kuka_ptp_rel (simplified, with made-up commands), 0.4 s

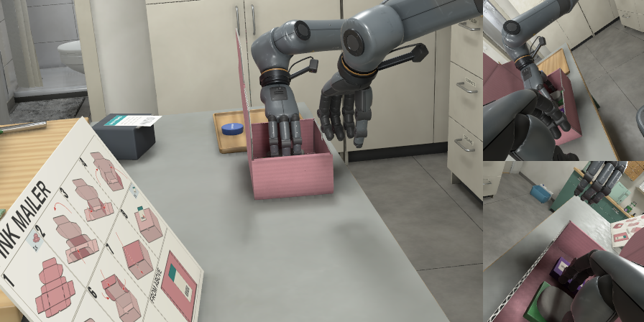R joints 15 27 -35 103 59 -73 -52, 456 -44 820, 1 2 -100, -2 100 2, 66, tips 17 5 124, 27 88 125, 6 88 125, -16 88 121. L joints 16 89 -49 142 74 -34 -19, 360 171 917, 0 0 -100, -28 96 0, 31, tips 17 -23 124, 26 -71 124, 6 -71 124, -15 -71 121. Torso joints 726. Base. Camera 555 1355 1321, 0 -94 -35, -100 3 -7

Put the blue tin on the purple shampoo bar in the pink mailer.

R: PTP_REL {A1 1.11, A2 1.65, A3 2.08, A4 6.21, A5 1.36, A6 -4.48, A7 4.72}
L: GRIP(31.1)
